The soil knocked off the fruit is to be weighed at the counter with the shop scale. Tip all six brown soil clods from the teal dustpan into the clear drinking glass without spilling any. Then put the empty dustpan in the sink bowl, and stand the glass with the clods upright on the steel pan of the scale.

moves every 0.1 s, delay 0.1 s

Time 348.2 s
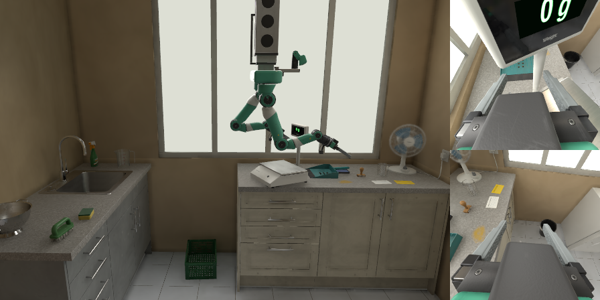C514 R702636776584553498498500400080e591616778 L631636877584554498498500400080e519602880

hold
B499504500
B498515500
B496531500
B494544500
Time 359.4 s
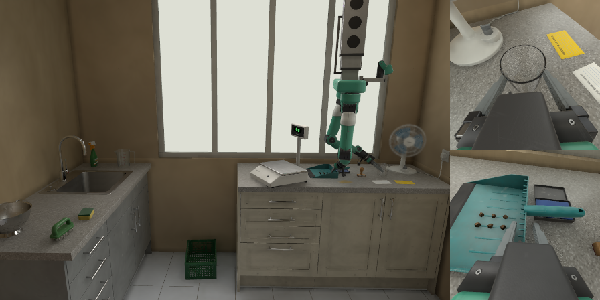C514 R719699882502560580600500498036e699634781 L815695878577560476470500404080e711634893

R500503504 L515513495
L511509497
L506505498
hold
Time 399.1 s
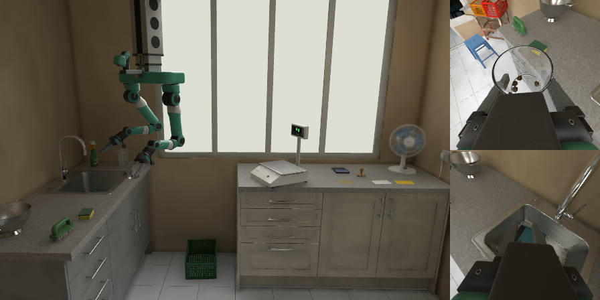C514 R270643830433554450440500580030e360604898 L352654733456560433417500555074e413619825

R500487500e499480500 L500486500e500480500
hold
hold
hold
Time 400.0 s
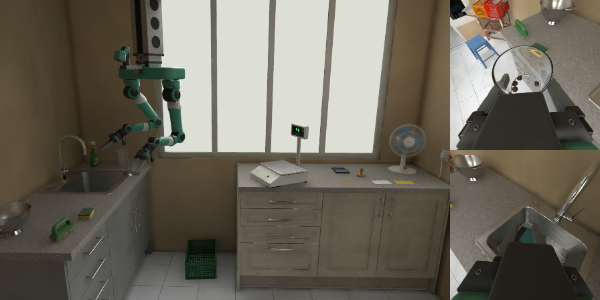C514 R272640828434554449439500579030e360599897 L356650732457560432416500554074e415614825

B495524532
B494529540
B492534547
B491539554
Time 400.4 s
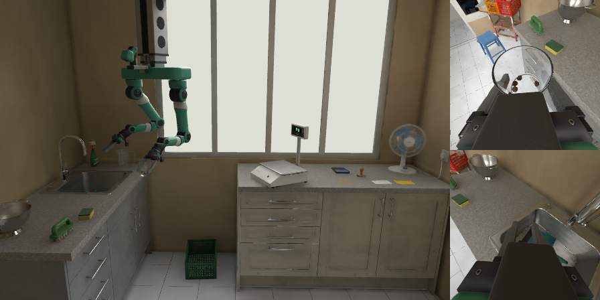C514 R285640813440554442430500572030e366599892 L380650727465560428410500544074e428614827

B490543560
B489547566
B488551571
B487554575
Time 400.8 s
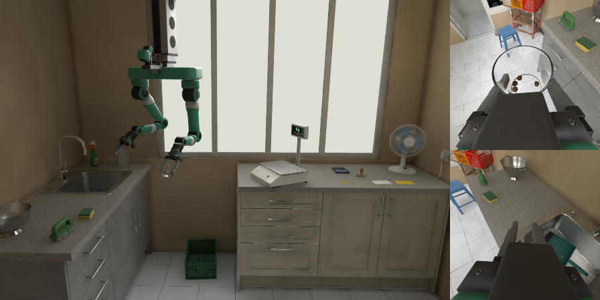C514 R311640792452554431418500557030e375599885 L421650726479560423403500526074e449614833

B486557578
B486559581
B485560584
B484560585
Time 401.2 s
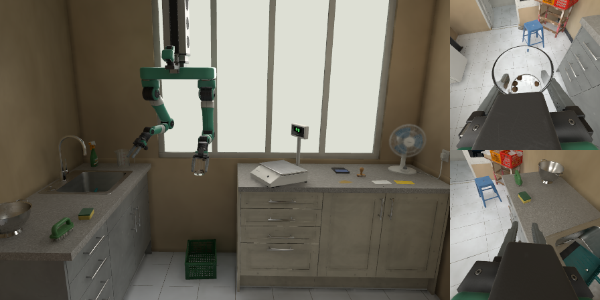C514 R349640774470554422407500536030e389599879 L471650735498560420400500502074e473614846

B484561585
B485561585
B485560584
B485558581
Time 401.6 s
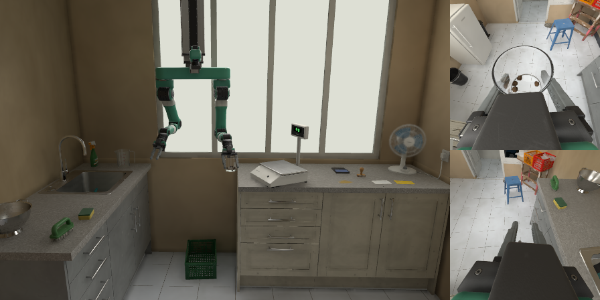C514 R392640765490554417401500512030e405599876 L520650758518560422403500477074e494614865

B486556578
B487553575
B488550570
B489547565
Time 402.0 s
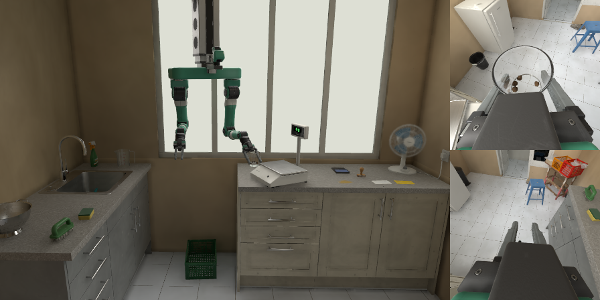C514 R431640766509554417401500489030e419599878 L557650787535560428410500456074e508614886

B491543559
B492538553
B493533546
B494528539
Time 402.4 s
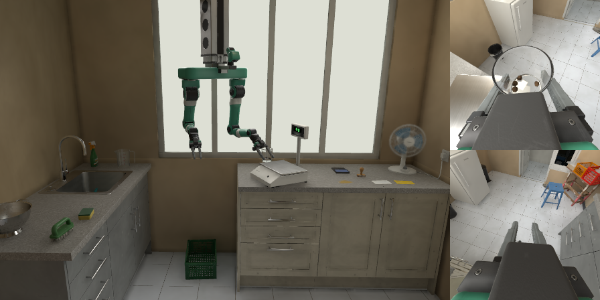C514 R459640772522554419404500474030e428599880 L580650813546560434418500443074e515614903

B495522531
B497516523
B498511514
B499505506
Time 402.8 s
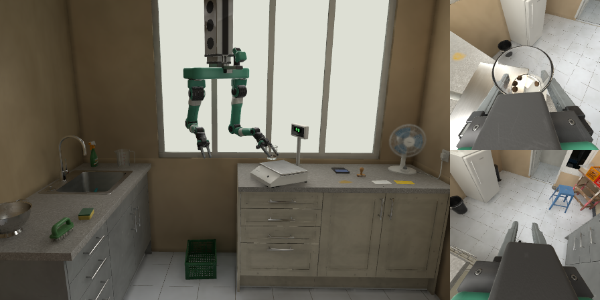C514 R471640776528554421406500467030e433599882 L588650826551560438423500437074e518614911

hold
hold
hold
hold
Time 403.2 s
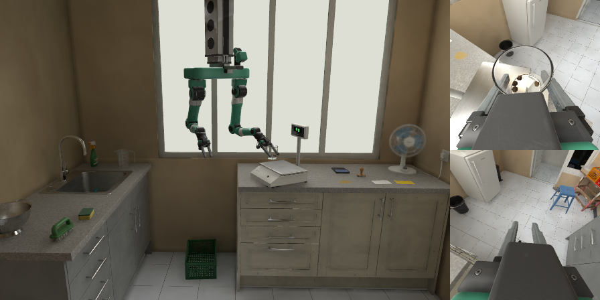C514 R471640777528554421406500466030e433599882 L588650827551560438423500437074e518614912

L503501505500498500500
L506502512500496500500
L512505524500492500500
L517508534500488500500
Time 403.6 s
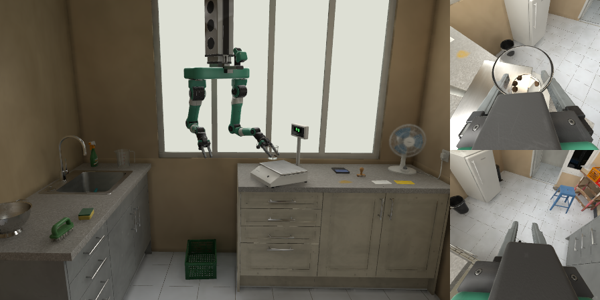C514 R471640777528554421406500466030e433599882 L590651830553560440425500434074e516614912

L523511544500484500500
L527513552500481500500
L529514557501479500500
L530515558501479500500
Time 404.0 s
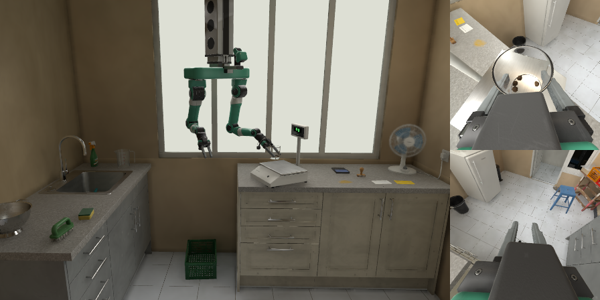C514 R471640777528554421406500466030e433599882 L598655846564560452440500420074e511613914

L529516555501480500500
L527517550500482499500
L524520539500485500500
L521524528501489500500
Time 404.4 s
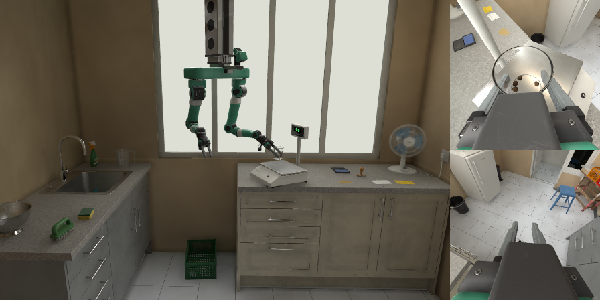C514 R471640777528554421406500466030e433599883 L607661863573560466458500409074e509613911

L517525515501493500500
L512525507
L507520501
L504515500
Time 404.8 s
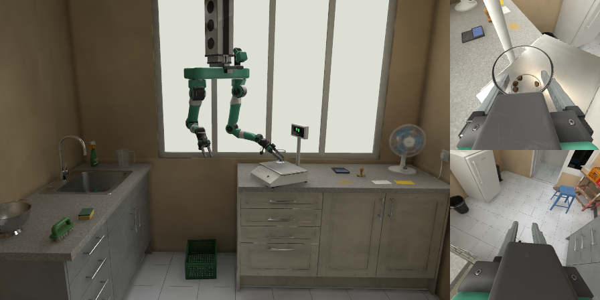C514 R471640777528554421406500466030e433599883 L612670867575560471463500407074e513614908

L502509499
L501505500
L500502500
hold
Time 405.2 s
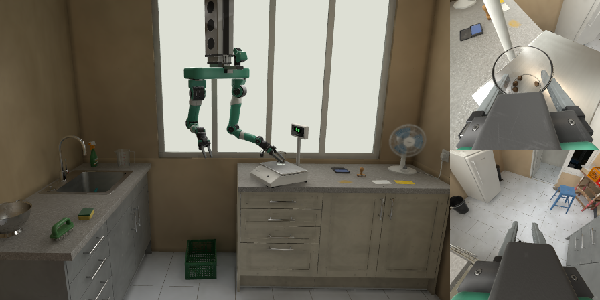C514 R471640777528554421406500466030e433599883 L612672867575560471463500407074e514614907

hold
L500501500500500500510
hold
hold
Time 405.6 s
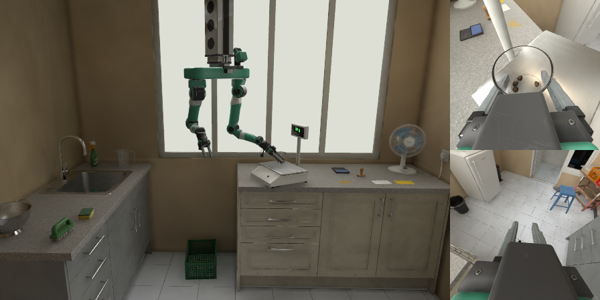C514 R471640777528554421406500466030e433599883 L612672867575560471463500407074e514614907

hold
hold
hold
L498499501
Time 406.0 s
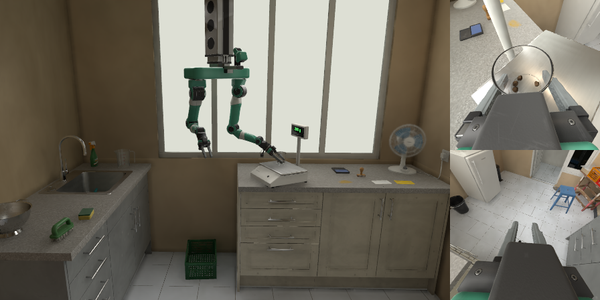C514 R471640777528554421406500466030e433599883 L613672866575560471463500407080e514614907

L496498502
L491497504
L485495506
L479493508
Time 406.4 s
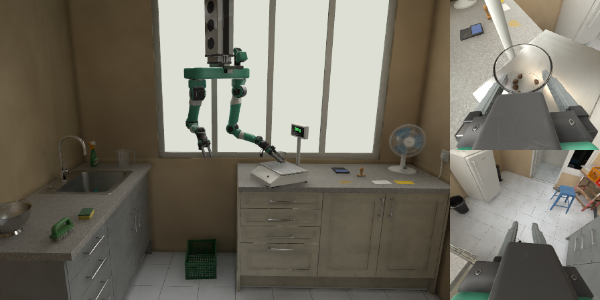C514 R471640777528554421406500466030e433599882 L610671868575560471463500407080e511613909

L474490510
L471486511
L467482513
L464477514
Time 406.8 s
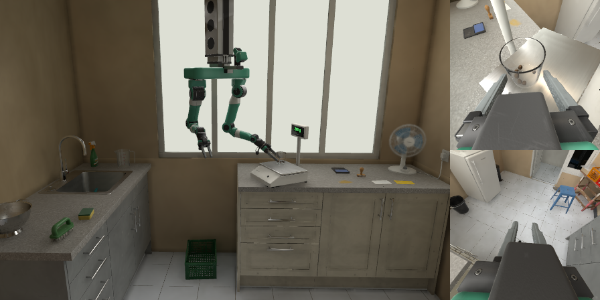C514 R471640777528554421406500466030e433599882 L600667871575560471463500407080e502610913

L461471515
L461467515
L463467515
L470472512
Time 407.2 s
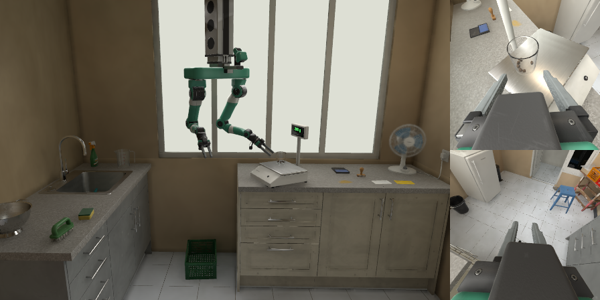C514 R471640777528554421406500466030e433599882 L587657876574560471463500407080e489603922

L478479509
L486487505
hold
L497498501
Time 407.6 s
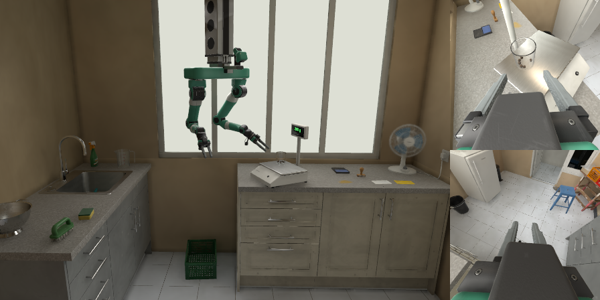C514 R471640777528554421406500466030e433599882 L581651879575560471463500407080e485598928

hold
hold
hold
hold
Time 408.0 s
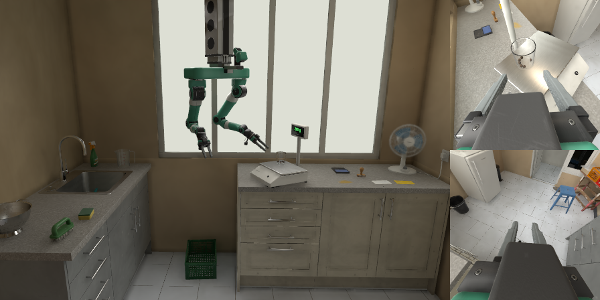C514 R471640777528554421406500466030e433599883 L581651879575560471463500407080e485598928

hold
hold
hold
hold
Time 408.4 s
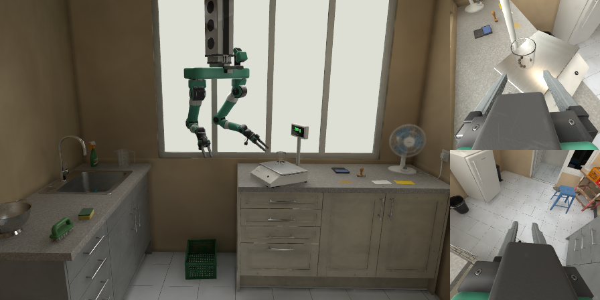C514 R471640777528554421406500466030e433599883 L581651879575560471463500407080e485598928

hold
hold
hold
hold
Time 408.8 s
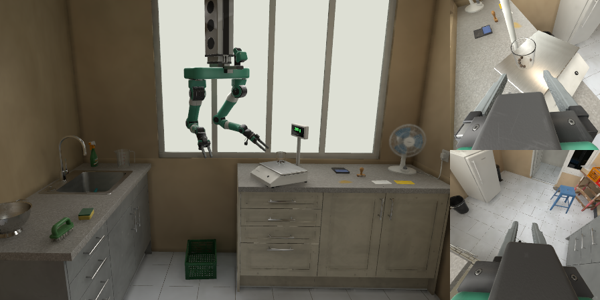C514 R471640777528554421406500466030e433599883 L581651879575560471463500407080e485598928

done
